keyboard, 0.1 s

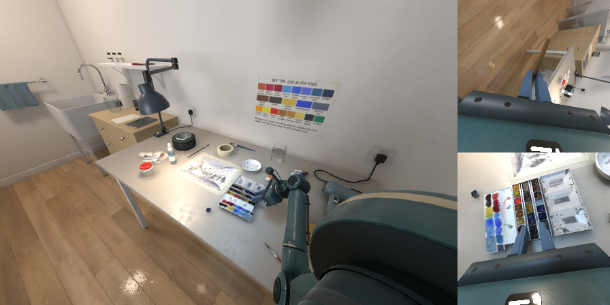R 121 538 461, -59 72 36, 53 1 85, 23. L -528 338 19, -35 70 62, 0 -66 75, 8. Base. Head -31 33. Camera 566, 0 55 84, 100 0 0

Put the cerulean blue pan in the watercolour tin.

L> x8
